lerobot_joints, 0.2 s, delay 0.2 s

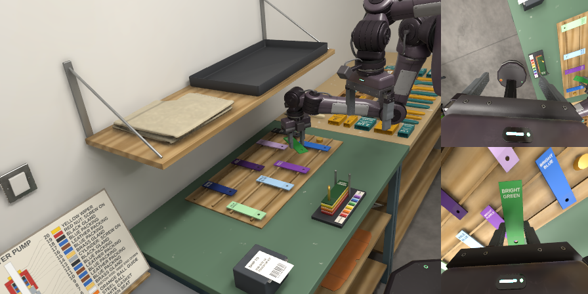R joints 3 9 39 94 24 -102 38, 362 -530 99, 0 -1 -100, -99 17 0, 39. L joints 131 2 -116 75 -78 45 158, 512 -5 445, 0 0 -100, 0 -100 0, 110. Torso joints 866. Base. Camera 1227 689 909, -35 -81 -47, -88 45 -13
{"right_j1.pos": 3.1, "right_j2.pos": 9.3, "right_j3.pos": 38.5, "right_j4.pos": 93.7, "right_j5.pos": 23.7, "right_j6.pos": -102.4, "right_j7.pos": 37.5, "right_grip.pos": 35, "left_j1.pos": 130.7, "left_j2.pos": 1.7, "left_j3.pos": -116.5, "left_j4.pos": 75.2, "left_j5.pos": -78.3, "left_j6.pos": 45.4, "left_j7.pos": 158.4, "left_grip.pos": 100, "t1.pos": 865.8, "forward.pos": 0.0, "left.pos": 0.0, "turn_left.pos": 0.0}

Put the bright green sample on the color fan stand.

{"right_j1.pos": -13.8, "right_j2.pos": 6.5, "right_j3.pos": 24.0, "right_j4.pos": 115.5, "right_j5.pos": 37.3, "right_j6.pos": -108.9, "right_j7.pos": 66.5, "right_grip.pos": 1, "left_j1.pos": 130.7, "left_j2.pos": 1.6, "left_j3.pos": -116.5, "left_j4.pos": 75.1, "left_j5.pos": -78.2, "left_j6.pos": 45.3, "left_j7.pos": 158.4, "left_grip.pos": 100, "t1.pos": 865.8, "forward.pos": 0.0, "left.pos": 0.0, "turn_left.pos": 0.0}
